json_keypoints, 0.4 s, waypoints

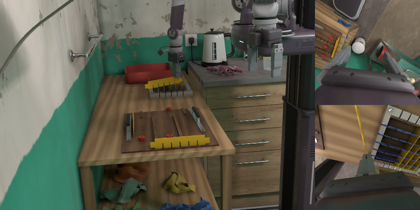R 364 -385 128, 0 1 -100, 44 -90 -1, 2. L 187 433 318, -1 0 -100, -35 94 0, 94. Base. Camera 560 1507 571, -4 -95 -30, -100 6 -6
{"right": {"points": [364.6, -385.9, 247.6, 359.7, -375.4, 127.6, 369.3, -395.1, 127.5]}, "left": {"points": [187.2, 433.6, 437.5, 166.6, 486.5, 317.4, 206.5, 379.7, 317.6]}, "base": [0.0, 0.0, 0.000]}

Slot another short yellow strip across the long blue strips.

{"right": {"points": [318.3, -515.9, 237.8, 317.9, -505.5, 117.8, 318.7, -525.5, 117.8]}, "left": {"points": [186.9, 433.3, 437.7, 166.3, 486.2, 317.6, 206.2, 379.4, 317.8]}}
